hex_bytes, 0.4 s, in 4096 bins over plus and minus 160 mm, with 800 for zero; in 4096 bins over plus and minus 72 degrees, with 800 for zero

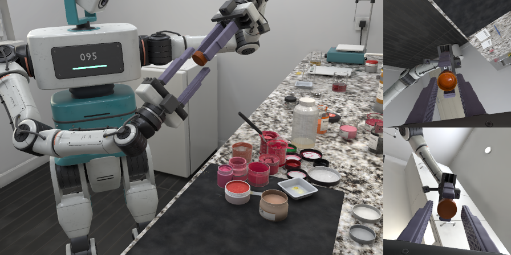R 7 196 880, 61 -56 56, -55 -81 -20, 56. L 24 180 896, -62 56 -55, 56 -18 -81, 38. Camera 508, -1 39 92, 100 3 0

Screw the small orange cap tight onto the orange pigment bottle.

805809844800800800C14800800801800800800BB5
